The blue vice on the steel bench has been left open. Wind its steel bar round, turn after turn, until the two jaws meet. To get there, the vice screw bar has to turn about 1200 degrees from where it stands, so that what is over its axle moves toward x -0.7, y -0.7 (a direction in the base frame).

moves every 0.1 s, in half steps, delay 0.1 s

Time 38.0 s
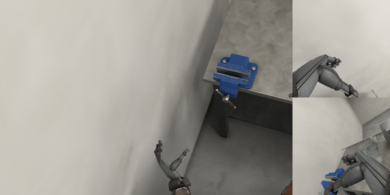C562 R564867427405509529530513594081t513490603i518589604m503590605r489590602e625792401 L454846366534507594594499466081t513510603i518411604m503411605r489410602e490778293

hold
Lt506497501i500497499m500499500
Lt531478501i501492497m500492499r500497499
Lt548452489i503479488m500481496r499489496
Lt542431472i504474481m500470487r497477488
Lt510425460i504477481m500472483r496474483
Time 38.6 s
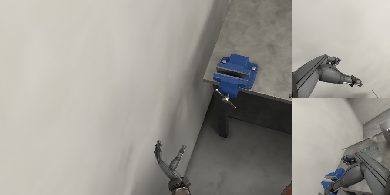C562 R564867427405509529530513594081t513490603i518589604m503590605r489590602e625792401 L454846366534507594594499466076t543491604i519402600m503401604r489406601e490778293

Lt489446468i502488488m500485489
Li501496496m500492493r499493494
Lt489492496i501498498m500497498
Lt494501505i501505505m500523514r500511509
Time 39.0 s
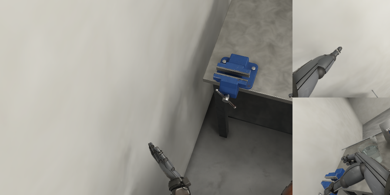C562 R564867427405509529530513594081t513490603i518589604m503590605r489590602e625792401 L454846366534507594594499466025t554417564i522383585m503375589r486381585e490778293

Lt492509511i502515512m501571512r503551517
Lt486515514i502521515m501589477r505582492
Lt482515510i502514509m501564453r505572457
Lt485511506i500510505r503536449
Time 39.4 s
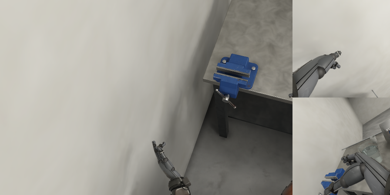C562 R564867427405509529530513594081t513490603i518589604m503590605r489590602e625792401 L454846366534507594594499466000t539426576i524399598m504457587r490450593e490778293

Lt491505501i499507503
Lt497502500m500500494
Lt499502501m500499495r500499497
L508510507500502500500t500502501i500501500
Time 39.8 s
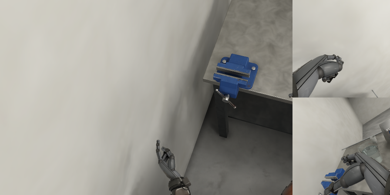C562 R564867427405509529530513594081t513490603i518589604m503590605r489590602e625792401 L454846366534507594594499466000t527433579i524407602m504467558r492469551e490778293

L518530520500504500500
L529552537500506500500
L537568548500506500500
L544576558498508499500
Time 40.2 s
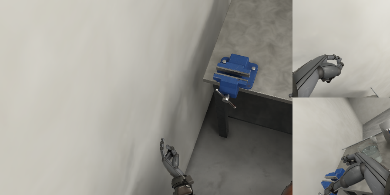C562 R564867427405509529530513594081t513490603i518589604m503590605r489590602e625792401 L458852370536507593593499464000t527434580i524408602m504466554r492468550e485782295

L546578558498510499500
L546578558500510500500
L546578560500508500500
L545576562498508499500
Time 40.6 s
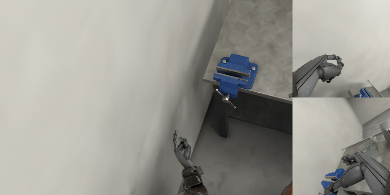C562 R564867427405509529530513594081t513490603i518589604m503590605r489590602e625792401 L469871384543507590590499457000t527434580i524408602m504466554r492468550e473801307

L545574562498510499500
L547574563498510499500
L546574565498508499500
L545572566500508500500
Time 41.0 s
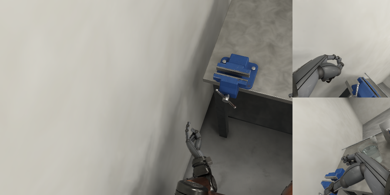C562 R564867427405509529530513594081t513490603i518589604m503590605r489590602e625792401 L478885396549507587587498451000t527434580i524408602m504466554r492468550e469814316

L545570568500510500500
L543568572498510499500
L542564574498508499500
L541558573498508499500
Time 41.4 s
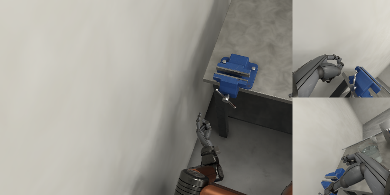C562 R564867427405509529530513594081t513490603i518589604m503590605r489590602e625792401 L489903413556507583583498444000t527434580i524408602m504466554r492468550e471835332

L536550569497508501500
L528538560499506502500
L521526546500504500500
L511514528
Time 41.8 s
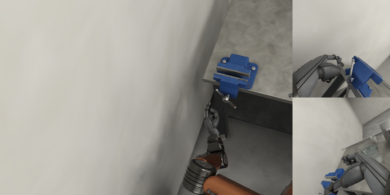C562 R564867427405509529530513594081t513490603i518589604m503590605r489590602e625792401 L496912425560508580580498440000t527434580i524408602m504466554r492468550e476844339

R501498498 L505504510
hold
hold
hold
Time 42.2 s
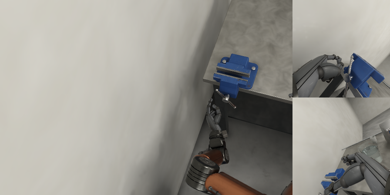C562 R564867427405509529530513594081t513490603i518589604m503590605r489590602e625792401 L498914429560508579580498440000t527434580i524408602m504466554r492468550e477846342

hold
L513502518
L525502535
L528500545
L527494542
